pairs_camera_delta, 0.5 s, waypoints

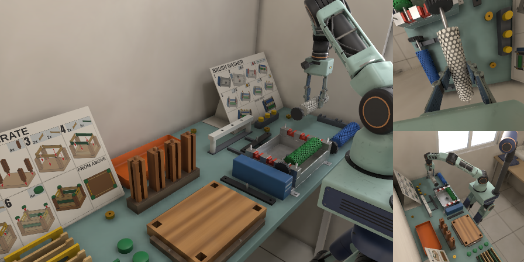R 494 -125 1377, 3 91 42, -73 -27 63, 47. Base. Camera 654, 0 -89 -45

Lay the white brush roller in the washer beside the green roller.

position x=-105 y=+64 z=-144 rotation rx=-16.0 ry=+7.8 rz=-16.6 grip=-9 | base forward=+0 left=+0 turn_left=+0.0
